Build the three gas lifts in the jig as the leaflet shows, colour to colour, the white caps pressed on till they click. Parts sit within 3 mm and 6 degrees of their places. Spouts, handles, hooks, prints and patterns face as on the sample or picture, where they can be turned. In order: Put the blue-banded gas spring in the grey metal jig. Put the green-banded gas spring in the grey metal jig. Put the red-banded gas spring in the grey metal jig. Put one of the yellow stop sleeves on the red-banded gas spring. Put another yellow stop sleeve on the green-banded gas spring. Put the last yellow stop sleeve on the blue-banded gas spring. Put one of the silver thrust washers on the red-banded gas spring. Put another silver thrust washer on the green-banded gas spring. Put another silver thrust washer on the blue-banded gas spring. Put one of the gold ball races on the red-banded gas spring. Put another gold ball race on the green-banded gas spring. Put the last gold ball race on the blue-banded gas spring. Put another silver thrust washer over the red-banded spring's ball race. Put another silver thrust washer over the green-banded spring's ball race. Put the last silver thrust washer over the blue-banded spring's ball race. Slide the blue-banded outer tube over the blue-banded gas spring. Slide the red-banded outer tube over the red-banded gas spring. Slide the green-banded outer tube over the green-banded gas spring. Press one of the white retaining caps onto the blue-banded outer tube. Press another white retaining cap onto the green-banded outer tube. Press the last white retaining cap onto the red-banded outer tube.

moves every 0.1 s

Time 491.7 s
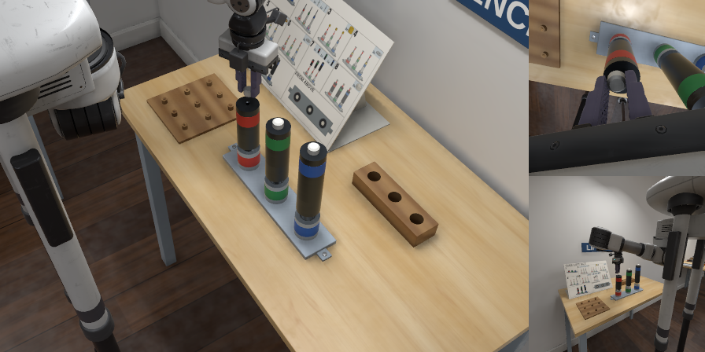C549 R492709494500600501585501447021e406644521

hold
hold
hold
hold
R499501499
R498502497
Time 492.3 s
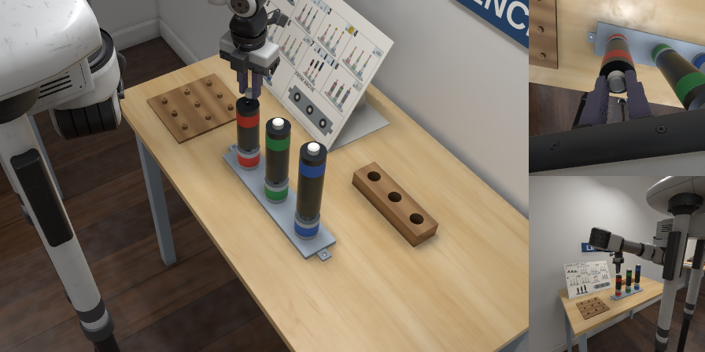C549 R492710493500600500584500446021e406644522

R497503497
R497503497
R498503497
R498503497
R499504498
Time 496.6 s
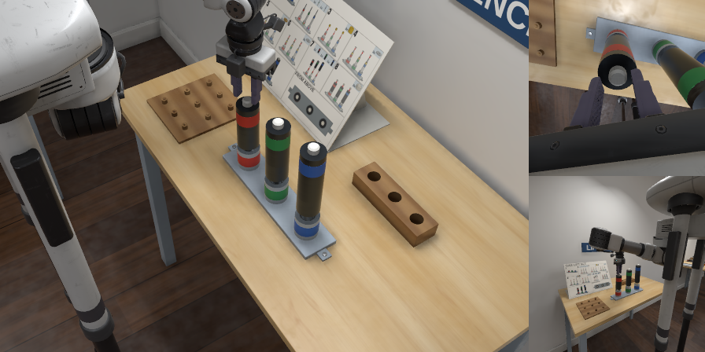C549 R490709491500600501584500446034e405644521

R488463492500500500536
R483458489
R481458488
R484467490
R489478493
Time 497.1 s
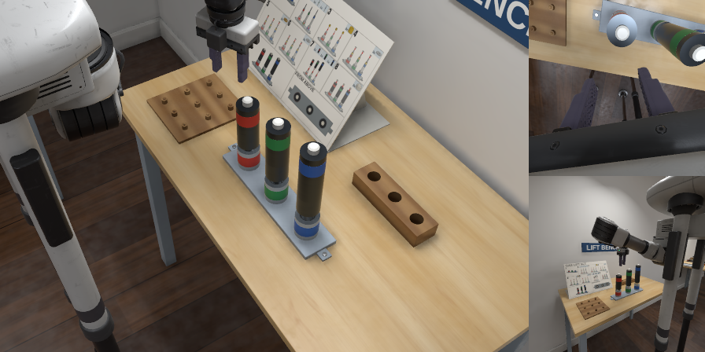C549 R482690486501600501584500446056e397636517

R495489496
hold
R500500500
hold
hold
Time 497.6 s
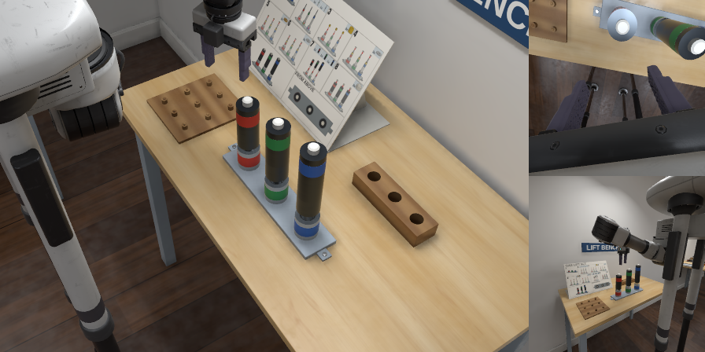C549 R481688485500600500584500446070e396635516

hold
hold
hold
hold
hold
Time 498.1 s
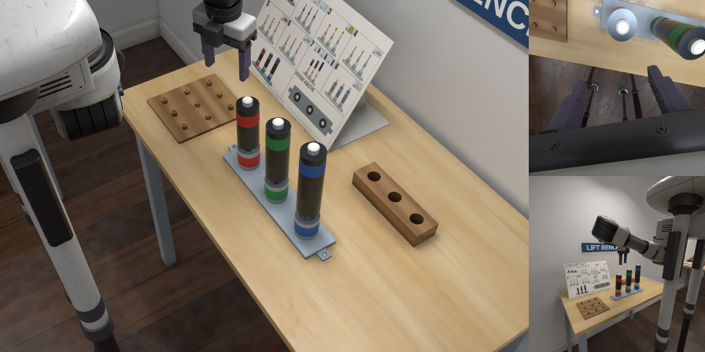C549 R481688485500600500584500446070e396635516

done
